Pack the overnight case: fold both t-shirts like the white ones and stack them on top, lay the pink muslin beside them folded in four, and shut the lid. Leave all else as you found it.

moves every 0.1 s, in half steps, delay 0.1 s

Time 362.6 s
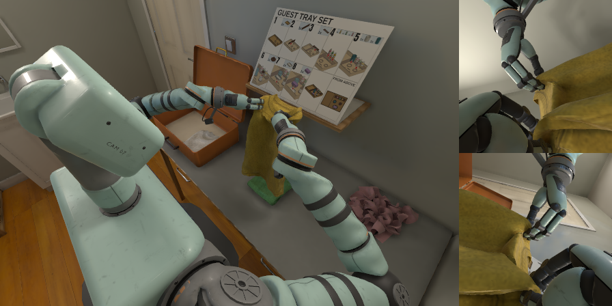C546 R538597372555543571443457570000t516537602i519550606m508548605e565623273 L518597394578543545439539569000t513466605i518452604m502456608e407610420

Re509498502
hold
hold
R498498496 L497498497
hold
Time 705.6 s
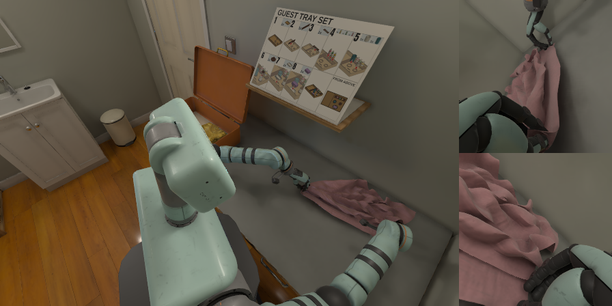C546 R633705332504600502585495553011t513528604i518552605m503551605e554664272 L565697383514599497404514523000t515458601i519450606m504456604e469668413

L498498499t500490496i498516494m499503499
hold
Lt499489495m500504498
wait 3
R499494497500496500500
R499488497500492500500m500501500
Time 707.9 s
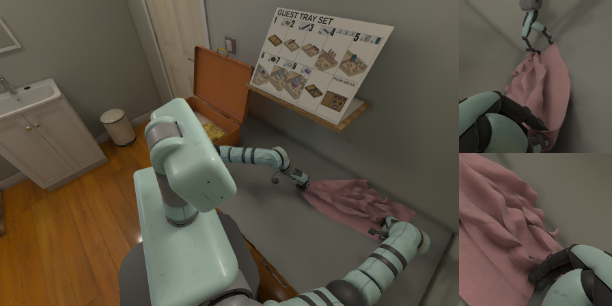C546 R632705337502600503555496584040t512513604i518565605m503566605e560657274 L565697383513599498404514523000t515458602i520450606m503456604e468668413

hold
hold
R499502497
R499504497
Rt501500501i500501500
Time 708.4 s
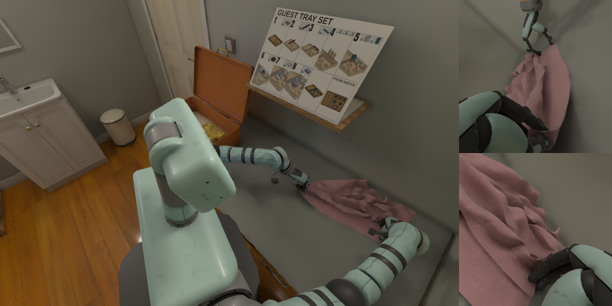C546 R632705337502600503554496584040t512513604i518565605m503566605e560656275 L565697383514599498404514523000t515458602i520450606m503456604e468668413

hold
hold
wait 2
R494498499500492500500t501500500
R489492500500486500500
R487490501
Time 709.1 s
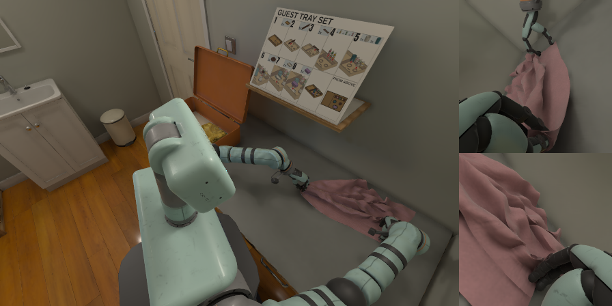C546 R632705337501600502551497586040t513513605i518566605m503566605e560656275 L565697383513599498404514523000t515458602i520450606m503456604e468668413

R484492502503498499500
R487502501
R494510499
R496508498
Rt500501500
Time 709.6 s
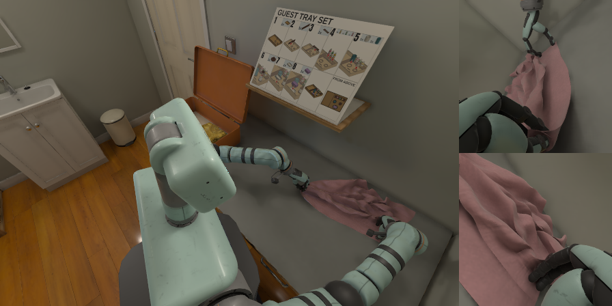C546 R630705338502600504549496587041t513513605i518566605m503566605e559658274 L565697383514599498404514523000t515458602i520450606m503456604e468668413

hold
hold
Rt501505500i500497500m500498500
Rt501516497i500490499m500495499
Rt503527493i500483497m500491498
Rt503529492i499483496m500490498
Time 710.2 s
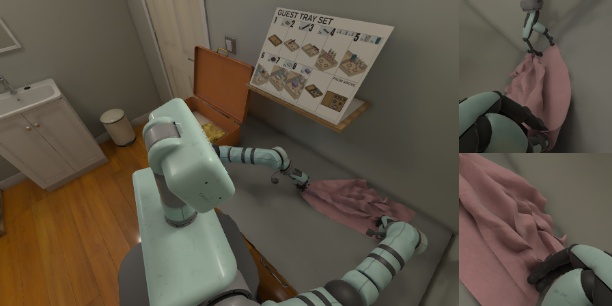C546 R630705338502600503549497587030t512518604i518560605m503563605e559657274 L565697383514599498404514523000t515458602i520450606m503456604e468668413

Rt502517495m500492499
R497502497t498482504i500510502m500505502
Rt498478506i501515503m500508503
Ri501514503m501509503
Rt500490502i501510502m501508502
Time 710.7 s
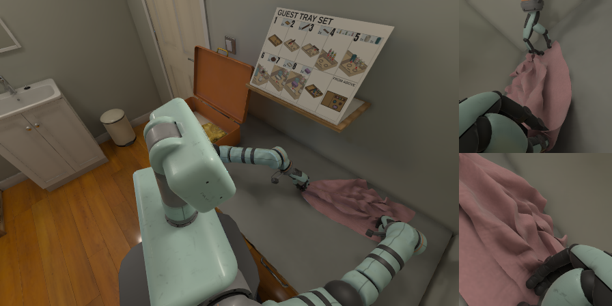C546 R630705338502600504549496587022t513525603i517558604m503559604e559658274 L565697383514599498404514523000t515458602i520450606m503456604e468668413

R498498499500500500500t500491502i501506501
Rt499490502i501505501m500505502
R499500497i500503500
Rt500492501i500498500m499501501
Rt500493500i499496499m499499500
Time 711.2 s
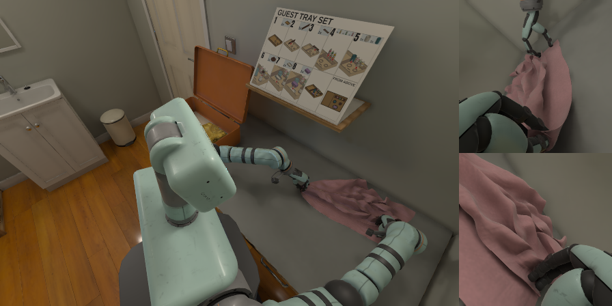C546 R630705338502600504549495587035t513518605i518566606m504566607e559658274 L565697384514599498404514523000t515458602i520450606m503456604e468668413

hold
Rt500494500m500498499
Ri500499500
R498502495m500499499
R498504495m500499499
Rt500496500m500499500
hold
Rt500497500
R497504497
Rt499497501
hold
Rt500498501m500499500
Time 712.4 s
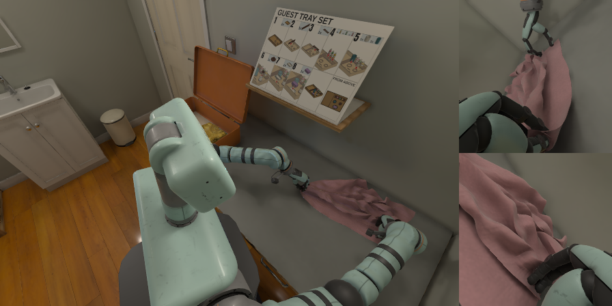C546 R630705338502600504549496587034t513516604i518562605m503562605e559658274 L565697383514599498404514523000t515458602i520450606m503456604e468668413

hold
hold
hold
Rt500498501
Rt500499501
hold
Rt500499500
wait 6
Rt500500499
hold
hold
hold
Rm500501500
Rt500501501
hold
hold
hold
Rt500501500
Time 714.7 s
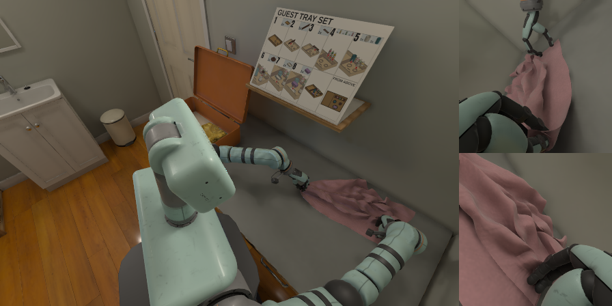C546 R630705338502600503549496587033t513517605i518562605m503562605e559658274 L565697383514599498404514523000t515458602i520450606m503456604e468668413

hold
hold
hold
hold
hold
hold
Rt501502500
hold
hold
hold
hold
hold
hold
Rt500502500
hold
hold
hold
hold
hold
hold
hold
hold
hold
hold
hold
Rt500503500
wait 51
Rt500503499
hold
hold
hold
hold
hold
Rt500502500m500499500
hold
Rt500502501
hold
hold
hold
hold
Rm500501500
hold
Rt501501500
hold
hold
hold
hold
hold
Rt500500499
hold
hold
hold
hold
hold
Rt500501501
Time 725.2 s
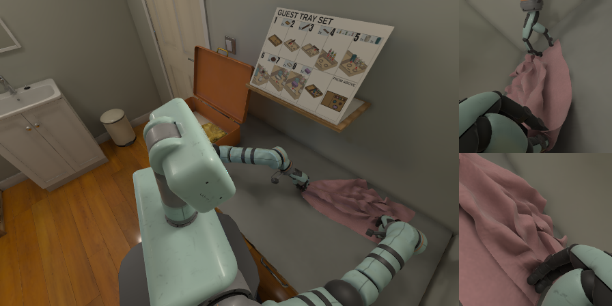C546 R630705338502600504548496587032t513517604i518562605m503562605e559658274 L565697383514599498404514523000t515458602i520450606m503456604e468668413

hold
hold
hold
hold
Rt501500500
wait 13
Rt500499501
hold
hold
hold
hold
hold
hold
hold
hold
Rt501499499
hold
hold
hold
R497504497
hold
hold
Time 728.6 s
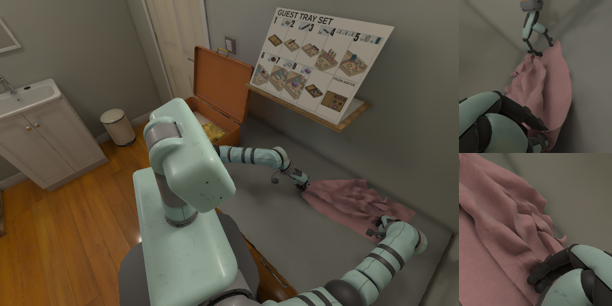C546 R630705338502600504548496587032t513517604i518562605m503562605e559658274 L565697383514599498404514523000t515458602i520450606m503456604e468668413

Rt500499501
Rm500499500
hold
hold
hold
hold
hold
Rt501499501
hold
hold
hold
Rm500501500
hold
hold
Rt501499500
hold
hold
hold
hold
hold
hold
hold
Rt501498500
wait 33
Rt500499501
hold
hold
hold
hold
hold
hold
Rt501498500
hold
hold
hold
hold
hold
hold
hold
hold
hold
hold
hold
hold
hold
hold
hold
hold
hold
hold
Rt501498500
hold
hold
hold
hold
hold
hold
R497500497t501496500i500502500m500502500
R498494495t501494500i500503500m500503500
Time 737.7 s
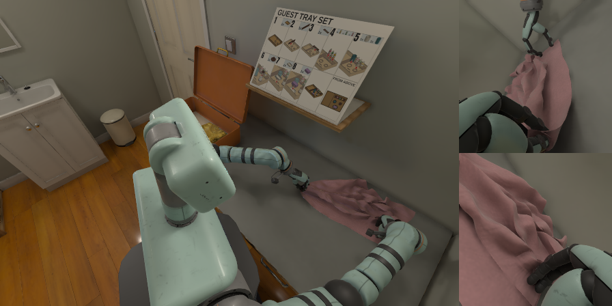C546 R630705338502600503548496587033t513517604i518562605m503562605e559658274 L565697383514599498404514523000t515458602i520450606m503456604e468668413

R496490494t501493500i500504500m500504500
R493490492499500502500
R492494490t499499500i500502500
R492500490t499501500
R493508492
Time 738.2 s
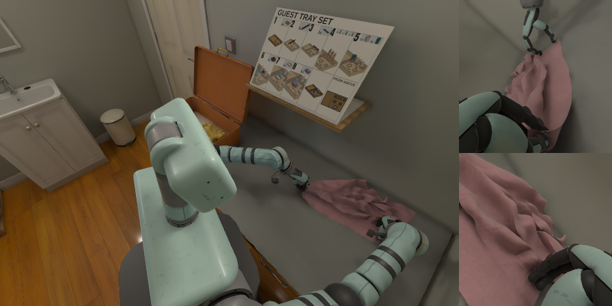C546 R629704336501600503549497587043t513511604i518566605m503566605e559659273 L565697383514599498404514523000t515458602i520450606m503456604e468668413

R497510497
R498506499
hold
hold
hold
Rt500504500i500497500m500498500
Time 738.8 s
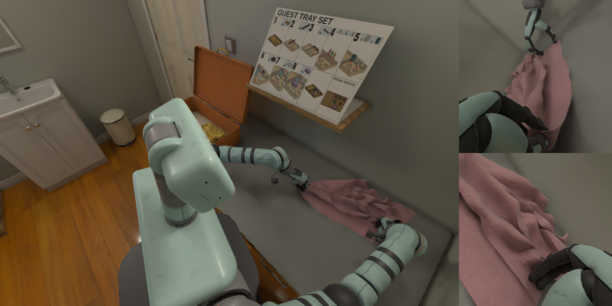C546 R628705336501600503549497587043t513511604i518566605m503566605e558659273 L565697383514599498404514523000t515458602i520450606m503456604e468668413

R497506497t500508500i500496500
Rt502524496i500486498m500493499
Rt503538488i499477494m500488497
Rt504539484i499475491m500485496
R497504497t503526487i499480492m501487497
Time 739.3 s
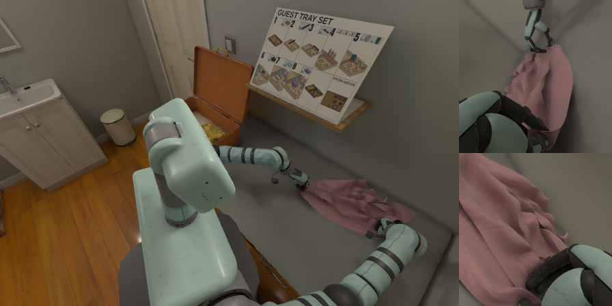C546 R628705336501600503549497587004t514537599i517552603m503555603e558660272 L565697383513599498404514523000t515458602i520450606m503456604e468668413

Rt502518492m501490498
R496508494500500500500t503518491i501480492m500490497
Rt504519489i503480492m500490497
Rt503521487i503479491m500491497
R497506497t503522487i501478490m501491497
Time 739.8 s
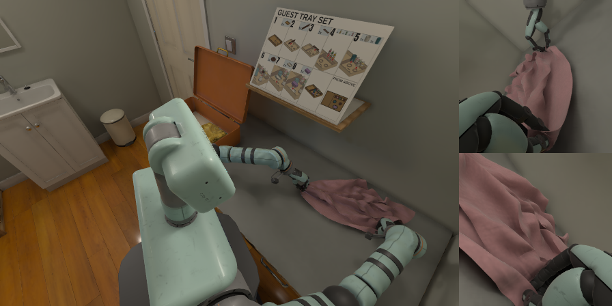C546 R628705336502600504548496587000t515539599i515549603m503548602e558660272 L565697383514599498404514523000t515458602i520450606m503456604e468668413

Rt502523486i501478489m501491496
Ri500477489m500490496
R495508496t502524485
hold
Rt502526484i499476488m501491496
Rm502491496
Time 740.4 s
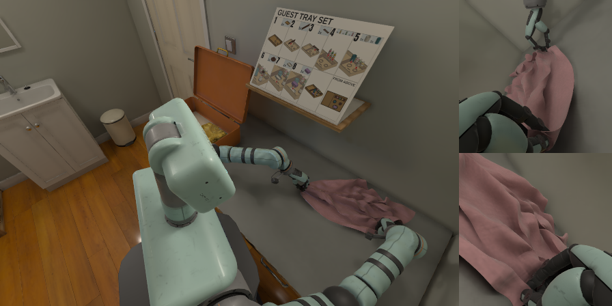C546 R628705336502600504549495587000t516539600i517548604m503546603e558661272 L565697383514599498404514523000t515458602i520450606m503456604e468668413

Rm501490495
Rt502527483i499475487
Rm500490495
Rt502528482i499474486
Rm503491495
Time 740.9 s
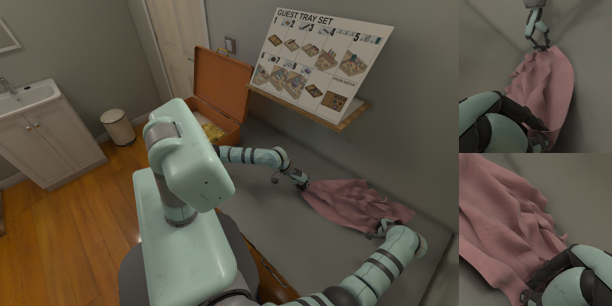C546 R628705336502600504549495587000t517538601i517548605m501544603e558661272 L565697383514599498404514523000t515458602i520450606m503456604e468668413

Rm503491495
hold
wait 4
Rm500491495
hold
hold
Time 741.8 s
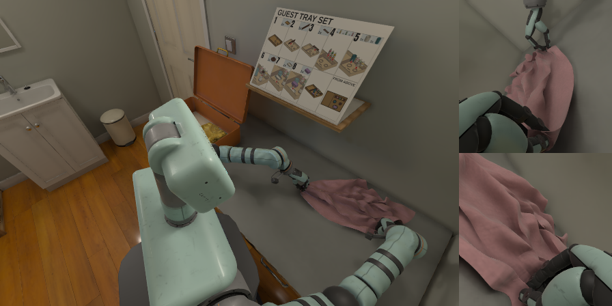C546 R628705336502600504549495587000t518538601i517548605m503543603e558661272 L565697383514599498404514523000t515458602i520450606m503456604e468668413

Rt501529481i499474486
R497506497 L500494500
R497496497e498484504 L501484498e502480505
R497476497m501491495e498460505 L501468498e500454509
R496454498m501491495e497440507 L499452497501500498500e500436509
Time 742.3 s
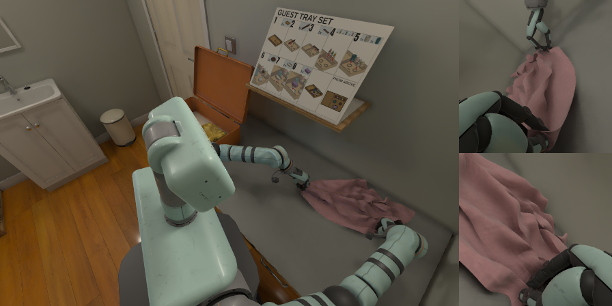C546 R628704335501600504549496587000t518538602i517547605m503542603e558660272 L565695383514599498404514523000t515458602i520450606m503456604e468666414

R495442498501500498500i499473485e497434507 L495444498e500432509
R495446498t501530480e498434510 L495448498e502436505
R496454498e499432513 L498454499e504442502
R498460499e500432515 L500458500e503446499
R499464497i499472485e499432517 L498464499e503448499
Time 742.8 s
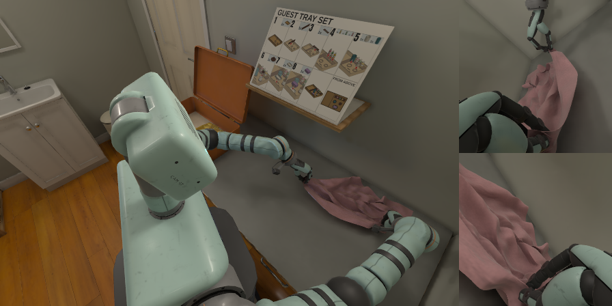C546 R628690336502600504549495587000t518539602i517548605m502541603e556640274 L565680384514599498404514523000t515458602i520450606m503456604e468646416

R497472497499500502500e500428520 L499472497499500502500e502450496
Rm502492496e501448518 Le503468497
Rt501531479
R496500498m502491495 L498500499
Ri498472484
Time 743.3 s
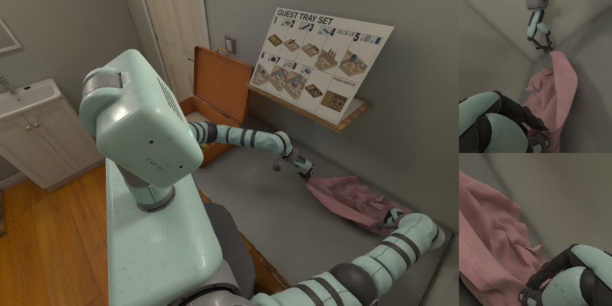C546 R628687335501600504549496587000t518538602i517547606m502541603e556630276 L565677383513599497404514522000t515458602i520450606m503456604e468639416

hold
hold
hold
Rt500532479
hold
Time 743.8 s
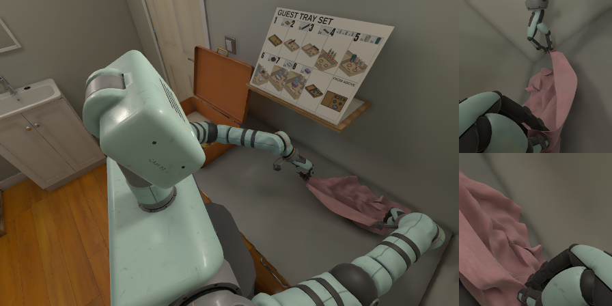C546 R628687335501600504549496587000t519538602i518547606m506541604e556631276 L565677383514599497404514523000t515458602i520450606m503456604e468639416

hold
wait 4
R488484492502502496500 L494488499499500497500
R480470486504504495500 L491478500500500496500
R470460478509506495500m498490494 L489468500499500493500
R463452475512508492500 L488462501498500490500
